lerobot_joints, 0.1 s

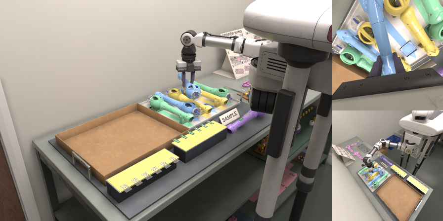R joints 67 95 -86 93 96 -94 -122, 747 -189 132, -2 1 -100, -53 -85 0, 29. Torso joints 666. Base. Camera -133 776 663, 65 -61 -46, -68 -73 0
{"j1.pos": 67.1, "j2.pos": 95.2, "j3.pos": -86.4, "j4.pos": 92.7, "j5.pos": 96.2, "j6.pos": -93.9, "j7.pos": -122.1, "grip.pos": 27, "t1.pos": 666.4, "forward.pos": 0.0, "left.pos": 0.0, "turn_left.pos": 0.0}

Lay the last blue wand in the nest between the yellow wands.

{"j1.pos": 68.0, "j2.pos": 93.5, "j3.pos": -86.8, "j4.pos": 89.0, "j5.pos": 93.2, "j6.pos": -93.6, "j7.pos": -149.0, "grip.pos": 16, "t1.pos": 669.3, "forward.pos": -0.2, "left.pos": 0.1, "turn_left.pos": 0.0}
